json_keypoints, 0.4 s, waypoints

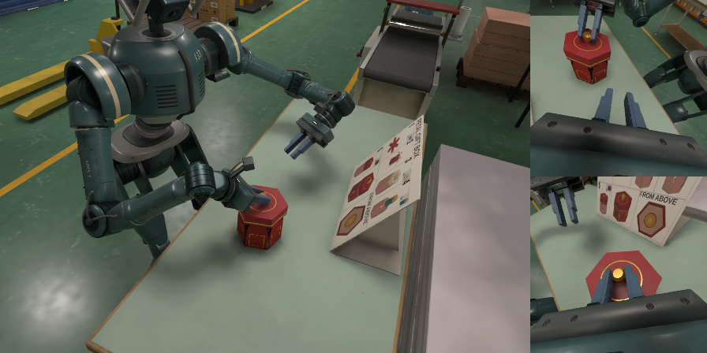R 474 -53 146, 25 78 -57, 95 -31 0, 23. L 427 142 165, -25 -78 -58, -95 30 0, 22. Base. Camera 864 -609 771, -44 63 -63, 78 62 8
{"right": {"points": [443.4, -146.6, 215.4, 453.5, -46.6, 146.5, 493.9, -59.8, 146.4]}, "left": {"points": [456.0, 235.0, 234.4, 406.7, 148.0, 164.8, 446.5, 135.3, 165.0]}, "base": [0.0, 0.0, 0.000]}

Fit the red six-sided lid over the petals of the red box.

{"right": {"points": [443.4, -146.4, 206.3, 464.2, -49.9, 137.4, 483.3, -56.1, 137.3]}, "base": [0.0, -0.1, 0.000]}
